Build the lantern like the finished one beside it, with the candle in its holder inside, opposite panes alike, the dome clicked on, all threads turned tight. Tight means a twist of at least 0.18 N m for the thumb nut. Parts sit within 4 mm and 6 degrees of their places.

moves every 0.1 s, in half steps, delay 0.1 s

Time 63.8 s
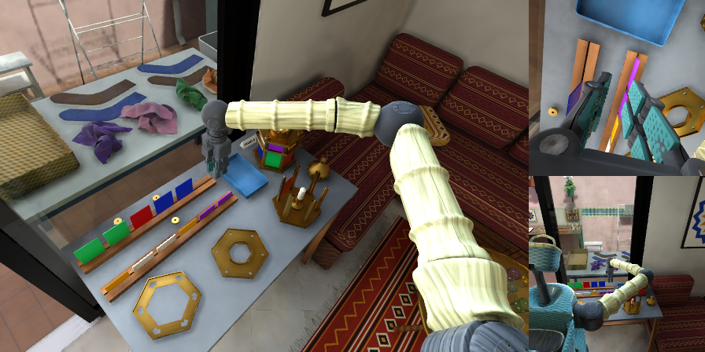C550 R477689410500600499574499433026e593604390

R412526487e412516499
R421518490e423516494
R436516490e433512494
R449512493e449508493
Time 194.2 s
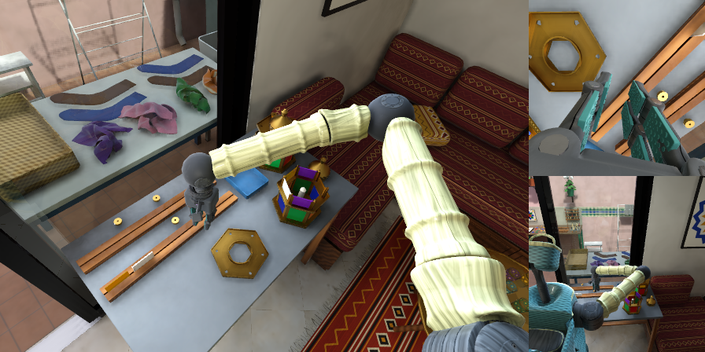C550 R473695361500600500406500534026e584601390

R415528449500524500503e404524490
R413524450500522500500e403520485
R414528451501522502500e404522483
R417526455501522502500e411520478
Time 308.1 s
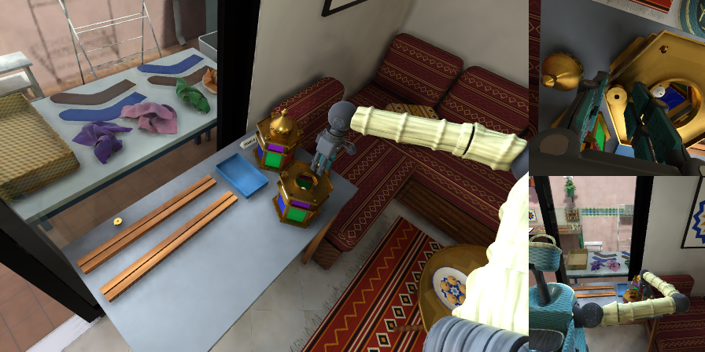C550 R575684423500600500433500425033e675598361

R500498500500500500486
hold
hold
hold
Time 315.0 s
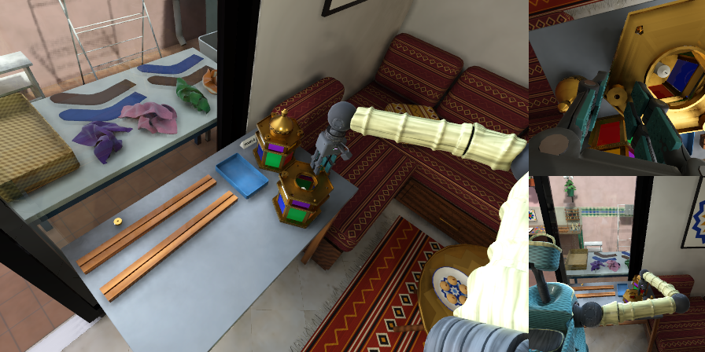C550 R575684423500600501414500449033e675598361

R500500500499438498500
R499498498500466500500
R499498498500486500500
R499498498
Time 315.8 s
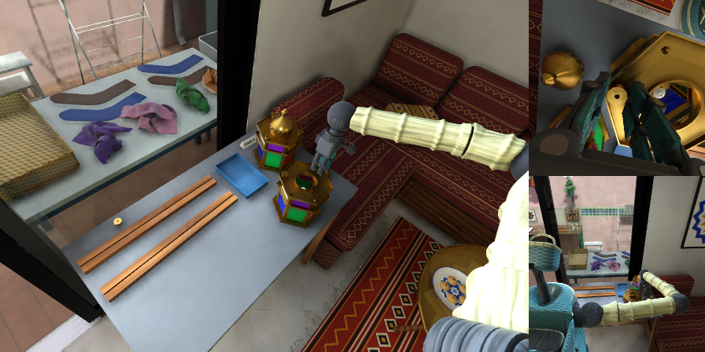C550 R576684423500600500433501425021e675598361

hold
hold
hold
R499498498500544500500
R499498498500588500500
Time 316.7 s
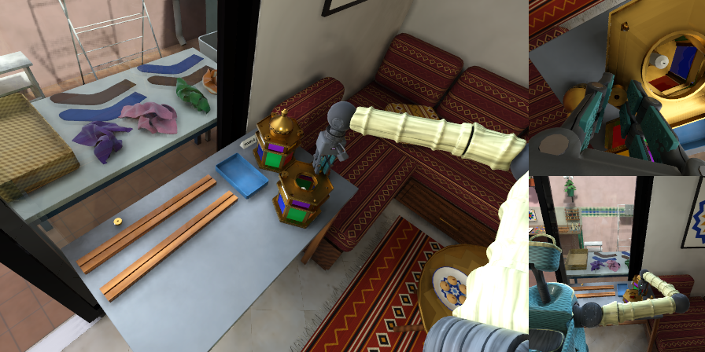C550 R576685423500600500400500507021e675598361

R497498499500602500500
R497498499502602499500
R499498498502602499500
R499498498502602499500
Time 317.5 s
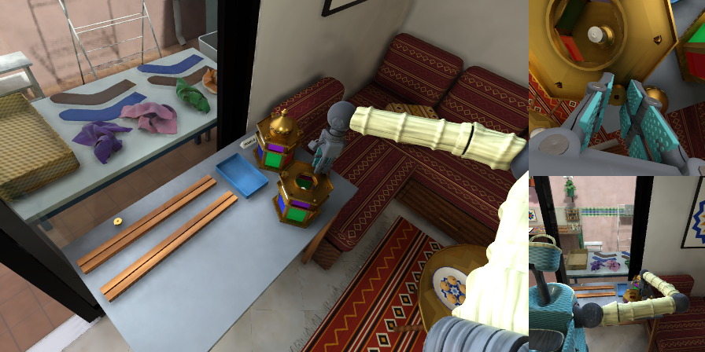C550 R576685423500600500497500600020e675598361

R499498498502602499500
R497498499502602499500
R497498499502594499500e503508501
R497498499502566499500
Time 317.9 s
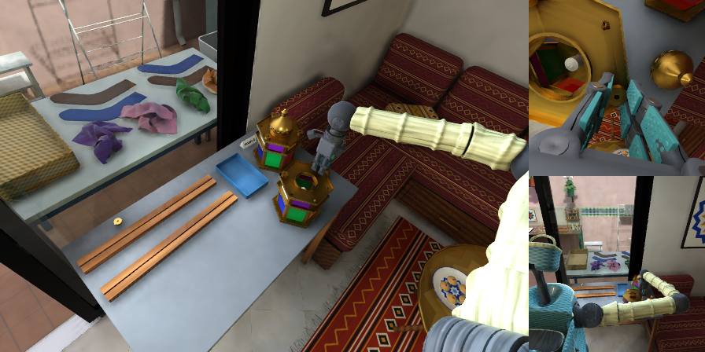C550 R576685423500600500573500569020e675599361

R499498498502544499500
R497498499502532499500
R497498499502530499500
R497498499502530499500
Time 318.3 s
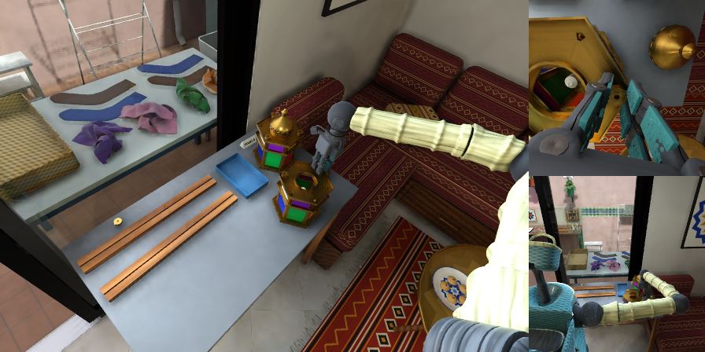C550 R576685423500600500590500545020e675599361

R497498499502530499500
R497498499502530499500
R497498499502530499500
R497498499502530499500
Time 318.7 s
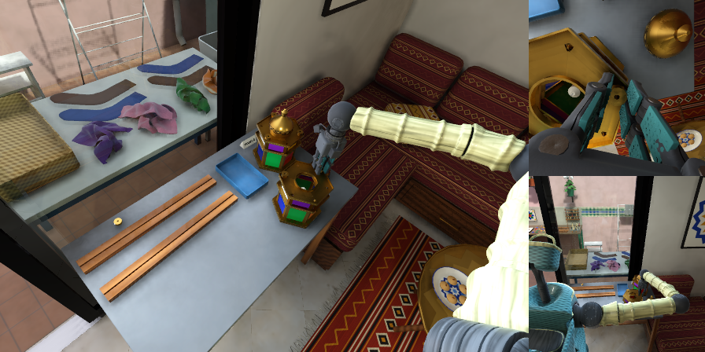C550 R576685423500600500597500523020e675599361

R497498499500530500500
R497498499500530500500
R499498498502528499500
R499498498502520499500
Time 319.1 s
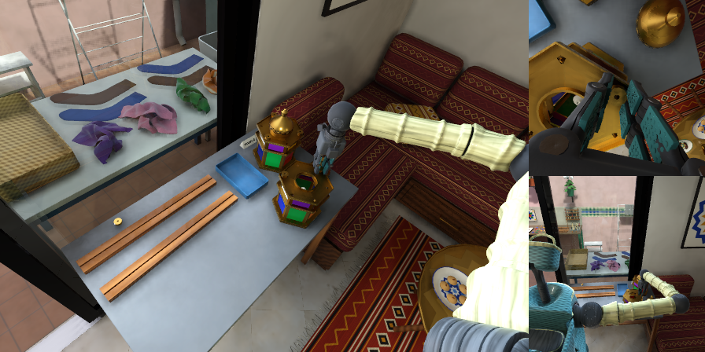C550 R576685423500600500600500501020e675599361

R497498499500514500500
R497498499500512500500
R499498498500496500500
hold
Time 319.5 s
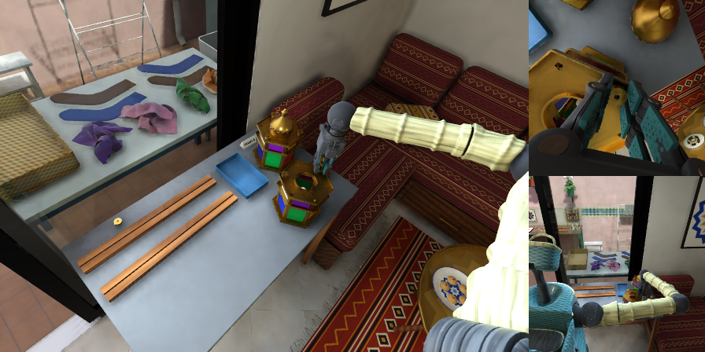C550 R576685423500600500600500496021e675599361

hold
hold
hold
R499498498500498500518
hold
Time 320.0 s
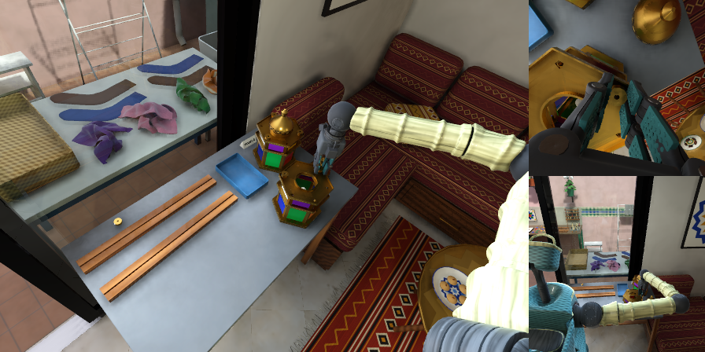C550 R576685423500600500600500497021e675599361

hold
hold
hold
hold
R496480498
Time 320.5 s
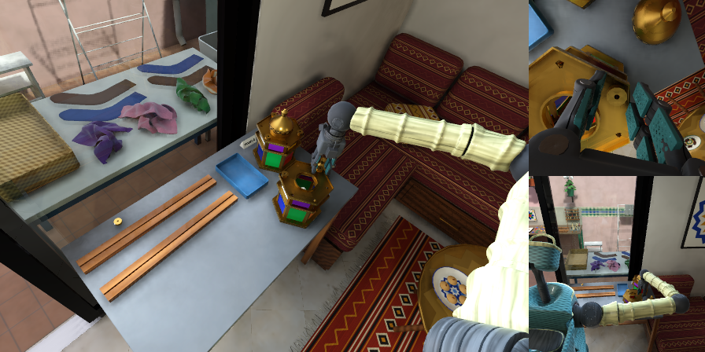C550 R576685423500600500600500498039e675599361

R493460497
R484456494500498500500
R474462491500496500500
R461472488502494499500
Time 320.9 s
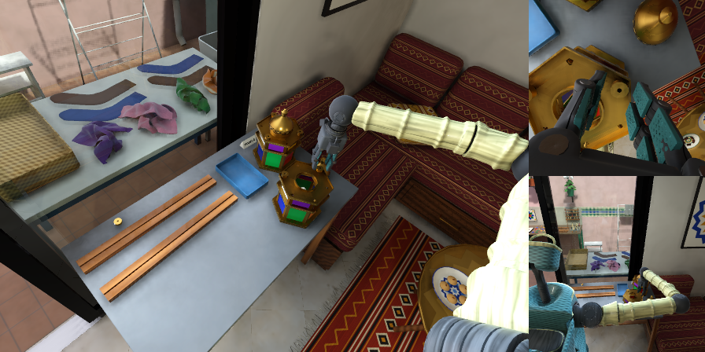C550 R573677422500600500600500499039e674597361

R447484485500490500500
R433494480500488500500
R422500478500488500500
R410502474500486500500e433470540
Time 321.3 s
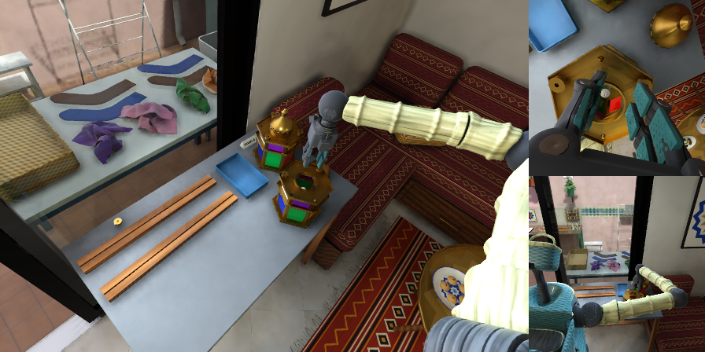C550 R561674419500600501600500507039e665591368

R402502472500484500500e422472542
R398504470500482500500e417470541
R396506471500482500500e411472540
R396510471498482501500e409476537
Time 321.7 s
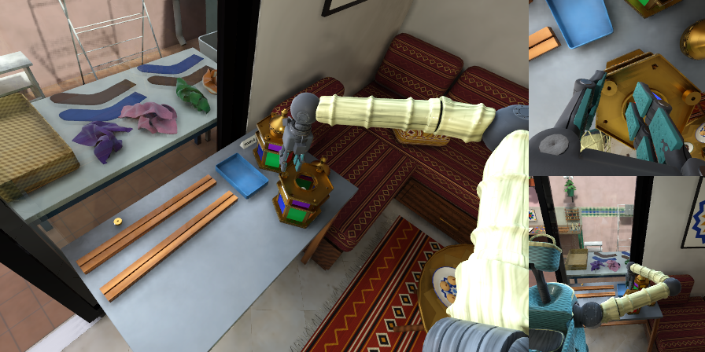C550 R539675413501600501598499519039e646584377

R398514470498482501500e407482534
R399514472501482502500e406486529
R399518472501484502500e402492527
R402522472501484502500e405496523
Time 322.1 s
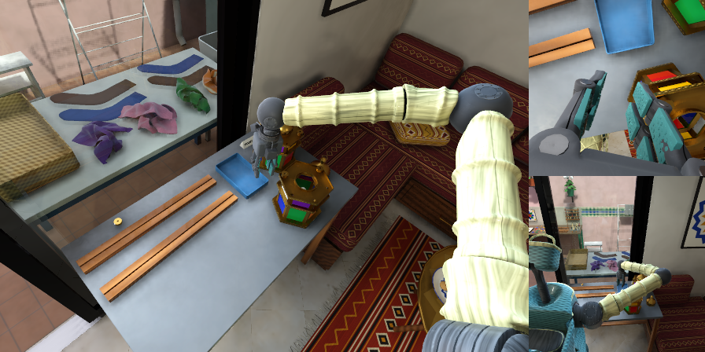C550 R516679406501600500595499533039e624581384

R400524473501482502500e402500520
R402526472498482501500e400504516
R402530472498482501500e400508512
R402530472501484502500e402512508
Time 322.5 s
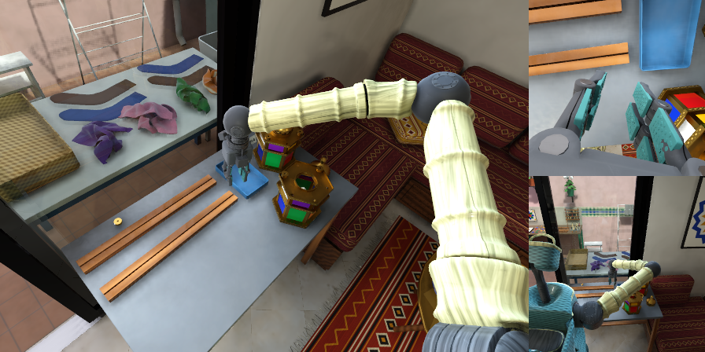C550 R497684401501600500590499543039e607581387

R402530472501484502500e404514504
R402528472501482502500e402518501
R403530474501482502500e404522497
R403530474501482502500e403524493
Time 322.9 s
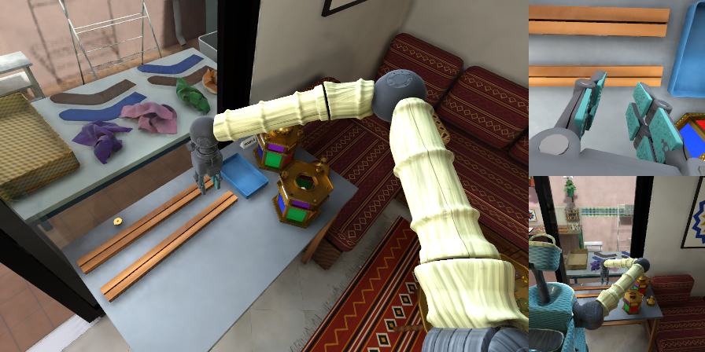C550 R472692394501600500582499557039e579585388

R403528474501484502500e403526488
R403528474501484502500e408528485
R403528474501482502500e403534481
R401530475501482502500e404532475
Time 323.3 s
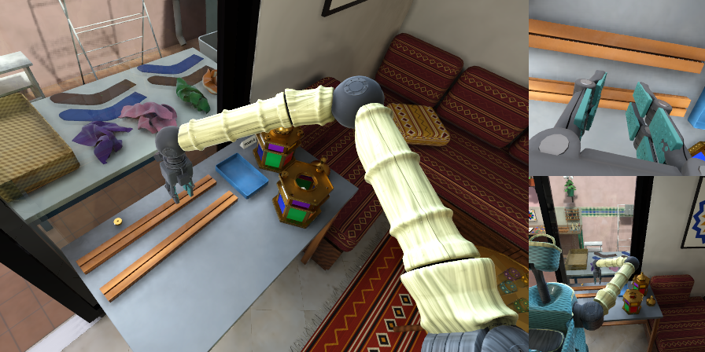C550 R453698389501600500576500566039e562590386

R403532474501484502500e406534471
R403528474501484502500e411538468
R403528474501482502500e409538462
R407528476501482502500
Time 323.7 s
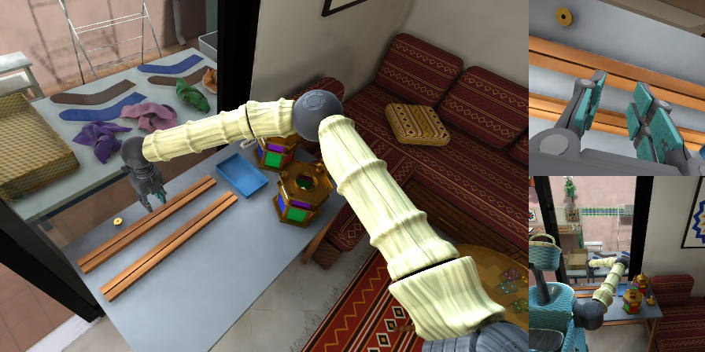C550 R431704383501600500566500575039e541598379

R411524478501484502500e419538458
R424522481501488502500e430540460
R437520485503490501500e440530461
R452516489503492501500e457526469
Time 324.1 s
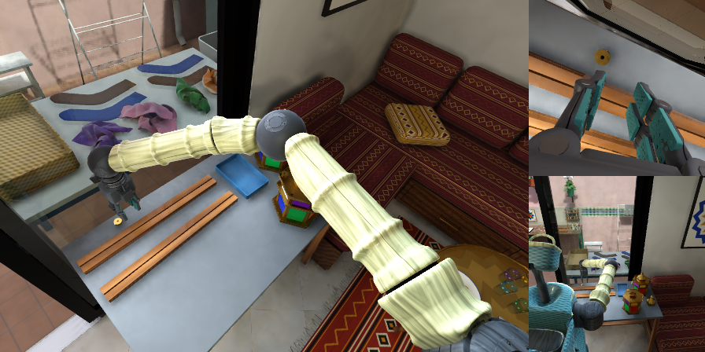C550 R412710377501600499557500582039e522607370

R464514493501494502500e467522476
R479520497501496502500
R490520499
R497514499500498500500
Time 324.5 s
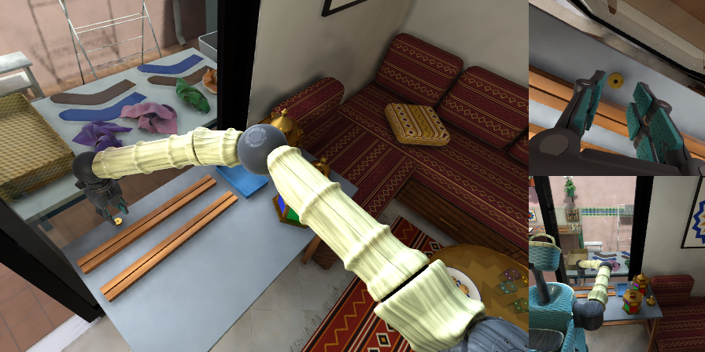C550 R403715375500600500552500585039e514612363

hold
R500498500
hold
hold
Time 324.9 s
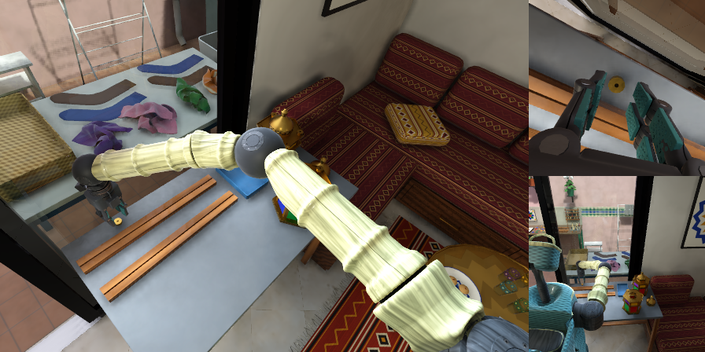C550 R402716375501600500552500586039e513613363

hold
R501500502
hold
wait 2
R500520500
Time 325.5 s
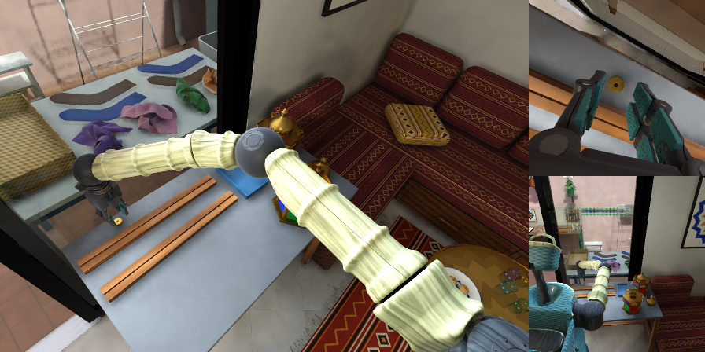C550 R403716375500600500552500586039e513613363

R500536500
R499542498
R497534499e494526492
R499522498e497520495
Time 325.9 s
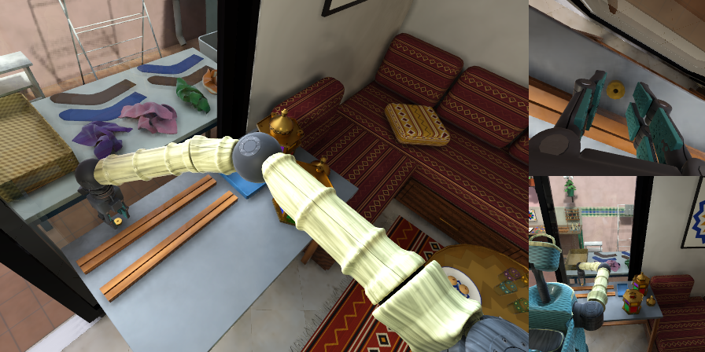C550 R402724375501600500552500586039e512619361

Re499506498
R500498500
hold
R500500500500500500480
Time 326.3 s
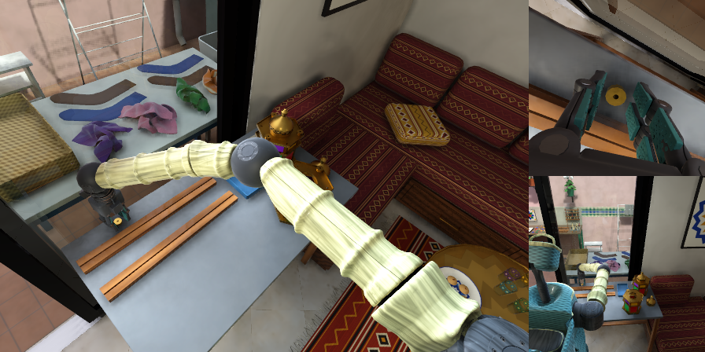C550 R402725375500600500552500586039e512620361

hold
hold
hold
hold
